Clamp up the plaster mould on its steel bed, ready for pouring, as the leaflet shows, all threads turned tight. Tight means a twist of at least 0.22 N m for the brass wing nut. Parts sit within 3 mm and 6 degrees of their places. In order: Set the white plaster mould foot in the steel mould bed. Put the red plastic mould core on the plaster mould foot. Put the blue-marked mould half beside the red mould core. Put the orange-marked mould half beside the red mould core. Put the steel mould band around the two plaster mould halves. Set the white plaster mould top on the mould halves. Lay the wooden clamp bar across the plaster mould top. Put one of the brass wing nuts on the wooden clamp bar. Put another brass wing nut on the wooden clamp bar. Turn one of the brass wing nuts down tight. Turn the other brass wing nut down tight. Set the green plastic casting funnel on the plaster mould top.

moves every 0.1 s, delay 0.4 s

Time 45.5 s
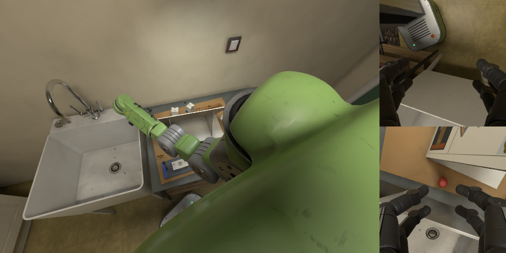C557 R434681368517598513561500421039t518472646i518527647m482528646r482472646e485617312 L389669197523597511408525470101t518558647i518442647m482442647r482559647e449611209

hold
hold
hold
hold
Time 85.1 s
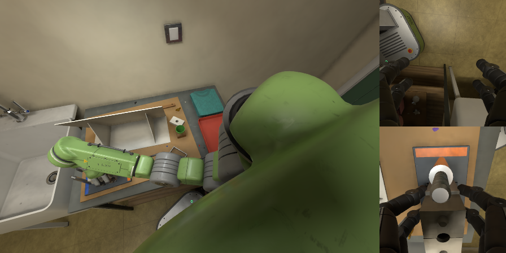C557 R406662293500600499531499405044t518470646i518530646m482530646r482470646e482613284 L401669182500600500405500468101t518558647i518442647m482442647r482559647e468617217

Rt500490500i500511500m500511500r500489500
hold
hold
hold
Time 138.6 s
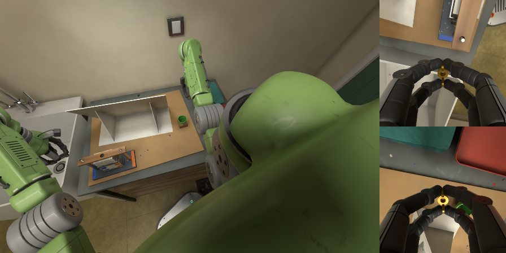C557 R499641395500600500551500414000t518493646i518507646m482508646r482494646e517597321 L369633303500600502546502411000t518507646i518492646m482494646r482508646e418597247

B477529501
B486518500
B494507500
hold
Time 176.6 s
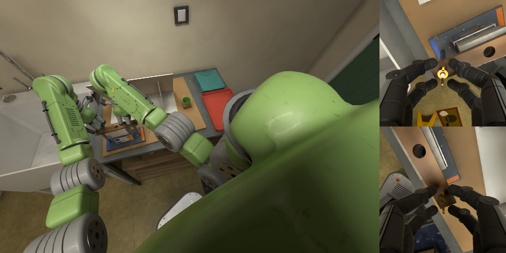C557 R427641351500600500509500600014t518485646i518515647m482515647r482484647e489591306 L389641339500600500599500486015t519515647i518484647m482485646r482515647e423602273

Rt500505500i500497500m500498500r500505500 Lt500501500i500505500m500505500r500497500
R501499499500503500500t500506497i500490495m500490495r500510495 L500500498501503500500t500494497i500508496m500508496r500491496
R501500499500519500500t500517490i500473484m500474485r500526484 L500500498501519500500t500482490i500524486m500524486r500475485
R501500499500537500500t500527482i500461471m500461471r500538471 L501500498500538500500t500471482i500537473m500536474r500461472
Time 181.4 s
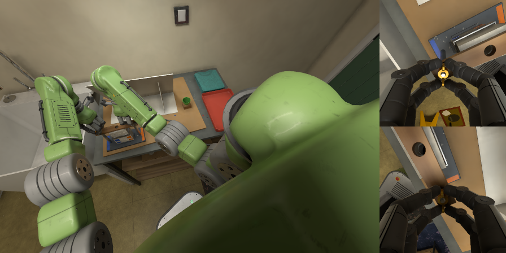C557 R427642351500600500508500600003t518490646i518509646m482510646r482491646e486606308 L389642339500600500599500484003t519510646i518491646m482491645r482510646e424586270

hold
hold
hold
R501498499r500501500 L501498498
R501493499 L501493498
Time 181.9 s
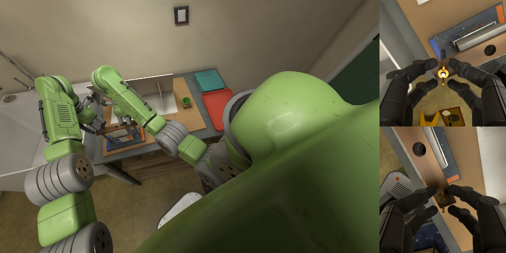C557 R427642351500600500508500600015t518484647i518516647m482516647r482484646e486606308 L389642339500600500599500484015t519516646i518485647m482485646r482516646e424586270

R501488499500497500500 L501488499500497500500
R501486499500481500500 L501486499500481500500
R500489498500463500500 L501489499500464500500
R500493498500451500500 L500494499500451500500
R500497499500445500500 L500497499500445500500
R501499499500443501500 L501499498500442500500
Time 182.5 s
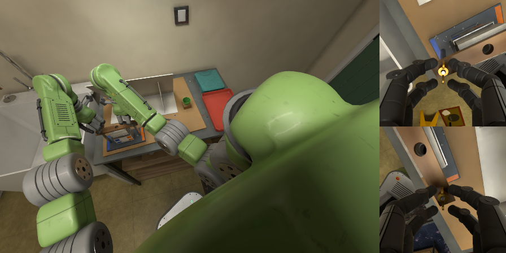C557 R427639351500600500507500600015t518484647i518516647m482516647r482484646e486604308 L389639339500600500599500485015t519516646i518484647m482485646r482516646e425585270

R501500499500442501500 L501499498500442500500
R501499499500442500500 L501500498500442500500
R501499499500442500500 L501499499500442501500
R500499498500442500500 L501499499500442501500
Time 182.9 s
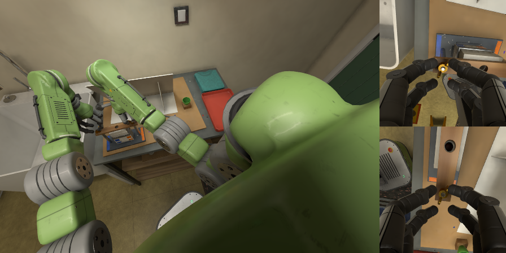C557 R427636351500600500446500584015t518484647i518516647m482516647r482484646e486599308 L389636339500600500588500547015t519516646i518484647m482485646r482516646e424586271

R500500498500442500500 L501499499500442500500
R501499499500442500500 L500499498500442500500
R501499499500442500500 L500499498500442500500
R501499499501442500500 L501499499500442500500
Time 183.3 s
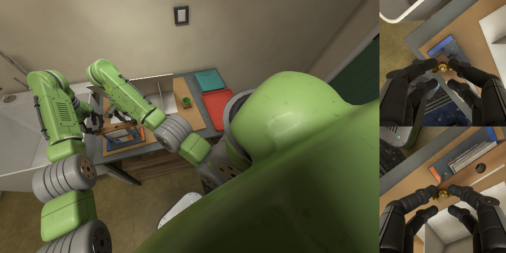C557 R427636351500600500401500516015t518484647i518516647m482516647r482484646e487595307 L389636339500600500525500597015t519516646i518484647m482485646r482516646e424591272

R501499499501443500500e499497500 L501499499500443500500e499503503
R501499499500447500500 L501499499500448500500
R500500499500456500500e498502502 L501501498500456500500e498500502
R500507499500473500500 L501507498500473500500
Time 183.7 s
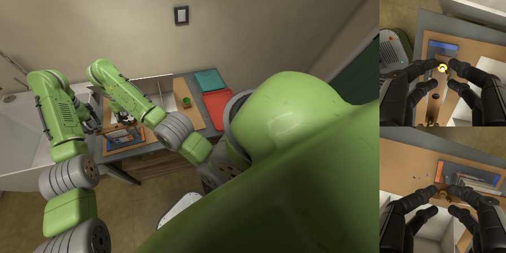C557 R427636351500600499422500438015t518484647i518516647m482516647r482484646e488591306 L389636339500600500444500583015t519516646i518484647m482485646r482516646e423594273

R501514498 L501513498
R501513498 L500513498
R501507499 L500507499500500500500
L501502499
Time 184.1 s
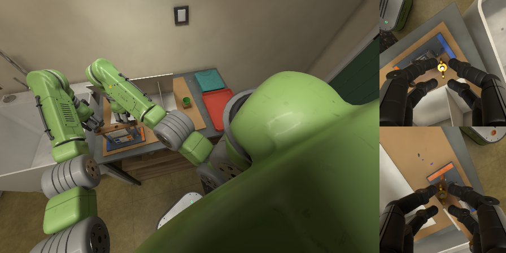C557 R427636351500600500478500402015t518484647i518516647m482516647r482484646e488589306 L389636339500600500405500531015t519516646i518484647m482485646r482516646e423595273

R501501499
Le500505501
hold
hold
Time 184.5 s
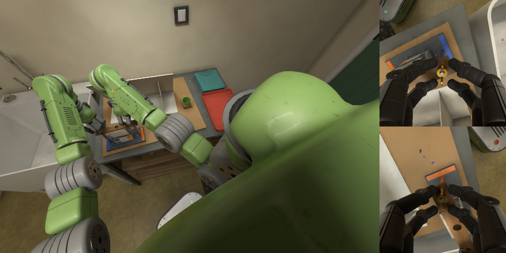C557 R427641351500600500494500400015t518484647i518516647m482516647r482484646e488593306 L389641339500600499401500515015t519516646i518484647m482485646r482516646e423598273

R500498499500499501500t500504500i500497500m500497500r500502501 L500499499500501501500t500498500i500503500m500502500r500498500
R500498499500498501500t500506500i500495500m500495500r500504501 L501499499501501501500t500496500i500505500m500505500r500496500
Rt500506500i500495500m500495500r500505500 Li500505500
Rt500506500i500495500m500495500r500506500 Lt500496500i500505500m500505500r500496500
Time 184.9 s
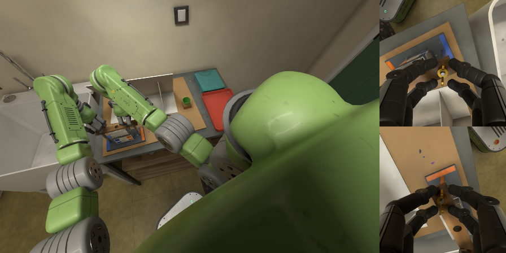C557 R427641351500600500493500400015t518484647i518516647m482516647r482484646e488593306 L389641339500600499401500515015t519516646i518484647m482485646r482516646e423599273

Rt500506500i500495500m500495500r500506500 Lt500496500i500505500m500505500r500496500
Rt500501500i500495500m500495500r500506500 Lt500496500i500505500m500505500r500496500
Ri500495500m500495500r500506500 Lt500496501i500505500m500505500r500496501
R500500499500503500500t500514493i500484492m500484492r500517491 L500500498500503500500t500501500i500501499m500500499r500496500
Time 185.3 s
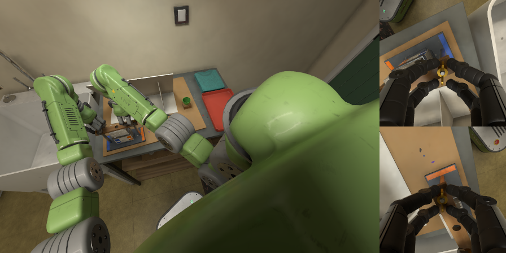C557 R427641351500600500495500400006t518490647i518512647m482512647r482487647e489593306 L389641340499600500401499516008t519512646i518488647m482488647r482513646e424599273

R500500499500519500500t500526486i500469480m500469480r500532479 L500500498500517500500t500499499i500503498m500503498r500499499
R500500499500538500500t500533478i500460468m500459468r500542466 L500500498500532500500t499487493i500520489m500519490r500483490
R501499499500551500500r500540468 L500500498500544500500t499476487i500535478m500534479r500468479
R501499498500557500500 L500499498500549500500t500471481i500543467m500542468r500459469
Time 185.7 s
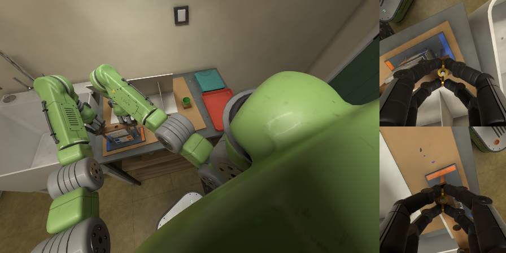C557 R427641351500600500495500400001t518491648i518508647m482508647r482491648e489593306 L389641339500600500401500516001t519509647i518492647m482492647r482509647e423599273

R500499498500560500500r500539469 L500498498500551501500m500540469r500460470
R500499498500560500500 L499498498500552501500
R500498498500560500500 L499498499500552500500m500539470r500461471
R500499499500560500500e498505503 L499498499500552500500e499495501
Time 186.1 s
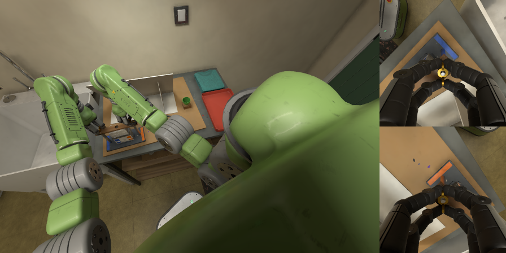C557 R427641351500600500451500413000t518494646i518507646m482507646r482494646e488596306 L390642339500600500415500553000t518506646i518493646m482494646r482508645e423598272

R500499499500560501500e499500502 L499498499501552501500e499500501
R500499498500559501500e500499501 L498498499501551501500e500502500
R500499499500554500500 L498498500500547500500
R500499499499546500500 L498498500500540500500
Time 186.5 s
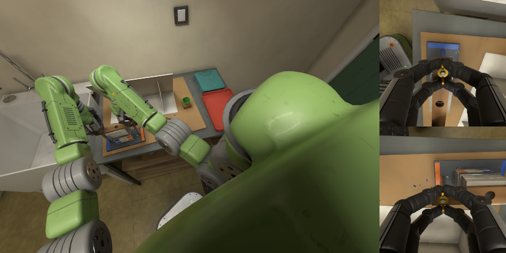C557 R427641351500600500402500480000t518494646i518507646m482507646r482494646e486601307 L390642339500600499473501596000t519505645i518493646m482495645r482507645e424595272

R500498499500529500500t501531479i500461470m500459468r500538471 L499498500501525500500
L499498500501510501500t499475483m500536472
Ri500462471r500536473 Lm500533474
Lm500534472
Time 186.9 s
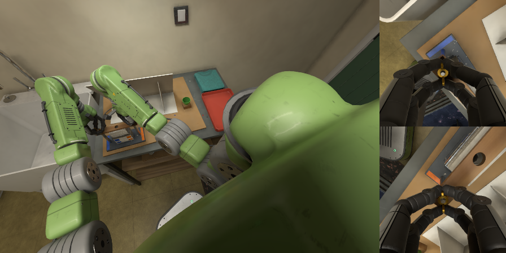C557 R427641351500600500419500558000t518494647i518506646m482507646r482495646e486602307 L389642339500600499542501591000t519505645i518492646m482496645r482508645e424595272

hold
hold
hold
L500498501
